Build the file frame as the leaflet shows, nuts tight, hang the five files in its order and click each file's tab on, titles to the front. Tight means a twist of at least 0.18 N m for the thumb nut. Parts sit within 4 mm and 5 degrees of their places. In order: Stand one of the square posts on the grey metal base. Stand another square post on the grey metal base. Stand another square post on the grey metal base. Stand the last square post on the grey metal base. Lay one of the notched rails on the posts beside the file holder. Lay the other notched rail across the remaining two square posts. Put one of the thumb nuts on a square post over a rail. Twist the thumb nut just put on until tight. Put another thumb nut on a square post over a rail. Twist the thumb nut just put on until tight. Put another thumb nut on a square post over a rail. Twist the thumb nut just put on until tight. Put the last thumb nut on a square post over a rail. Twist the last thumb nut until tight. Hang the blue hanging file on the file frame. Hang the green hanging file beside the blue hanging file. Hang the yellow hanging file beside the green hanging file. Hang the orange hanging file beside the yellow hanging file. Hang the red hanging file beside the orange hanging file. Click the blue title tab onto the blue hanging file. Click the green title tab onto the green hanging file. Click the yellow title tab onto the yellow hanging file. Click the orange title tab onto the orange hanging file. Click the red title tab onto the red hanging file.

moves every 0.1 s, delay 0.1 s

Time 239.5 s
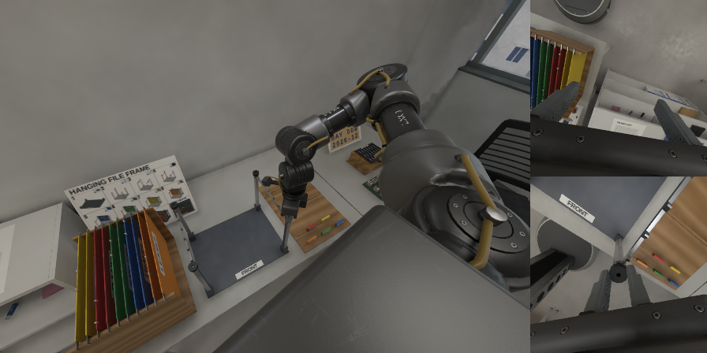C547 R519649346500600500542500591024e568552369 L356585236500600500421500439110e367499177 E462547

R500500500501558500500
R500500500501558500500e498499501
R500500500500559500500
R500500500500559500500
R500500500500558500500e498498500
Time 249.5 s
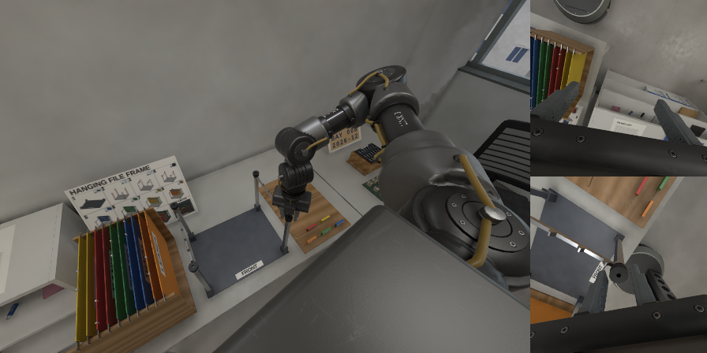C547 R519649346500600500600500493033e568552369 L356585236500600500421500439110e367499177 E462547

R500500499500441500500e499498501
R501500499500441500500
R500500500500440500500
R500500500500440500500
R500500500500441500500e499499500
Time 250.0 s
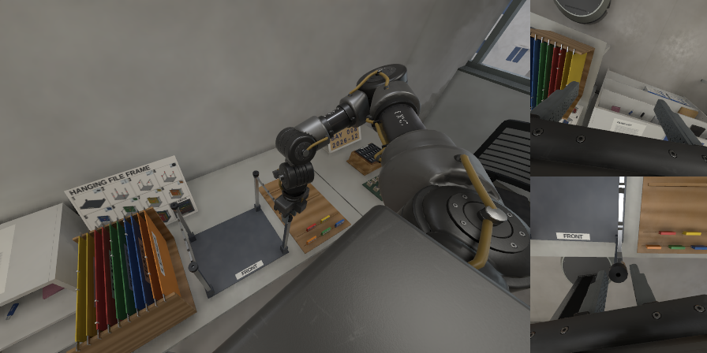C547 R519649346500600500556500583033e568552369 L356585236500600500421500439110e367499177 E462547

R500500500500441500500
R500500500500440500500
R500500500500440500500e500499501
R500500500500441500500
R500499500500440500500
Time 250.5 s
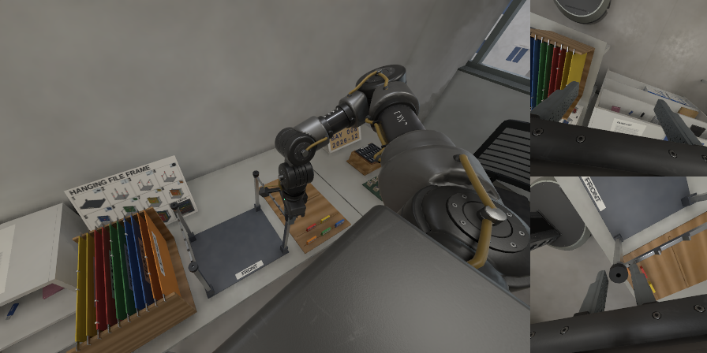C547 R519649346500600500457500590033e567552369 L356585236500600500421500439110e367499177 E462547

R500499500500441500500e500498500
R501500500499441500500
R500500500500441500500
R500501500500444500500e499499501
R500500500500464500500
